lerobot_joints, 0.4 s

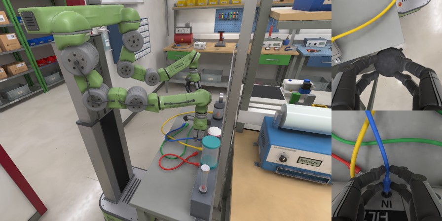R joints -27 6 61 24 143 113 75, 521 24 46, 0 0 -100, -8 100 0, 3, tips 19 -7 147, 18 12 147, -18 12 145, -18 -13 145. L joints 36 -24 75 63 117 151 62, 387 421 130, 1 0 -100, -94 33 -1, 30, tips 18 23 147, 18 -23 146, -18 -23 146, -18 23 147. Torso joints 815. Base. Camera 637 -713 681, -33 79 -52, 93 35 -5
{"right_j1.pos": -26.7, "right_j2.pos": 6.3, "right_j3.pos": 61.5, "right_j4.pos": 24.1, "right_j5.pos": 143.1, "right_j6.pos": 112.5, "right_j7.pos": 75.3, "right_grip.pos": 3, "right_thumb_x.pos": 18.7, "right_thumb_y.pos": -7.4, "right_thumb_z.pos": 146.8, "right_index_x.pos": 18.4, "right_index_y.pos": 12.0, "right_index_z.pos": 147.5, "right_middle_x.pos": -18.4, "right_middle_y.pos": 12.1, "right_middle_z.pos": 145.0, "right_ring_x.pos": -18.4, "right_ring_y.pos": -12.7, "right_ring_z.pos": 144.9, "left_j1.pos": 36.1, "left_j2.pos": -24.0, "left_j3.pos": 74.9, "left_j4.pos": 63.4, "left_j5.pos": 117.3, "left_j6.pos": 151.3, "left_j7.pos": 61.9, "left_grip.pos": 24, "left_thumb_x.pos": 18.3, "left_thumb_y.pos": 23.1, "left_thumb_z.pos": 146.8, "left_index_x.pos": 18.4, "left_index_y.pos": -23.1, "left_index_z.pos": 146.4, "left_middle_x.pos": -18.4, "left_middle_y.pos": -23.5, "left_middle_z.pos": 146.4, "left_ring_x.pos": -18.4, "left_ring_y.pos": 23.5, "left_ring_z.pos": 146.6, "t1.pos": 815.1, "forward.pos": 0.0, "left.pos": 0.0, "turn_left.pos": 0.0}

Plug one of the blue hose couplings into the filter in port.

{"right_j1.pos": -26.2, "right_j2.pos": 9.4, "right_j3.pos": 59.1, "right_j4.pos": 22.9, "right_j5.pos": 143.4, "right_j6.pos": 111.7, "right_j7.pos": 75.3, "right_grip.pos": 0, "right_thumb_x.pos": 18.5, "right_thumb_y.pos": 32.2, "right_thumb_z.pos": 115.8, "right_index_x.pos": 18.4, "right_index_y.pos": -41.6, "right_index_z.pos": 99.5, "right_middle_x.pos": -18.4, "right_middle_y.pos": -36.2, "right_middle_z.pos": 105.4, "right_ring_x.pos": -18.4, "right_ring_y.pos": 35.1, "right_ring_z.pos": 105.4, "left_j1.pos": 36.0, "left_j2.pos": -23.6, "left_j3.pos": 74.7, "left_j4.pos": 63.1, "left_j5.pos": 117.3, "left_j6.pos": 151.2, "left_j7.pos": 62.0, "left_grip.pos": 24, "left_thumb_x.pos": 18.3, "left_thumb_y.pos": 23.1, "left_thumb_z.pos": 146.8, "left_index_x.pos": 18.4, "left_index_y.pos": -23.8, "left_index_z.pos": 146.3, "left_middle_x.pos": -18.4, "left_middle_y.pos": -23.8, "left_middle_z.pos": 146.4, "left_ring_x.pos": -18.4, "left_ring_y.pos": 23.6, "left_ring_z.pos": 146.5, "t1.pos": 815.1, "forward.pos": 0.2, "left.pos": 0.0, "turn_left.pos": 0.0}
